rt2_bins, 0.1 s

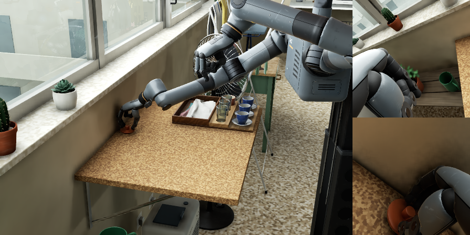R 779 -180 32, 14 -3 -99, 96 -24 14, 31, tips 17 23 123, 26 71 125, 6 70 124, -13 40 67. L 460 313 409, 1 0 -100, -96 -27 0, 0, tips 23 -44 81, 23 -47 124, 6 -44 75, -13 -40 67. Base. Camera 520 1535 794, 2 -92 -39, -100 -3 0

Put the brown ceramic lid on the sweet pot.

0 128 128 128 128 128 128 174 128 130 128 128 126 128 128 126 128 128 128 128 128 128 128 128 128 128 255 128 128 128 128 128 128 128 128 128 128 128 128 128 128 128
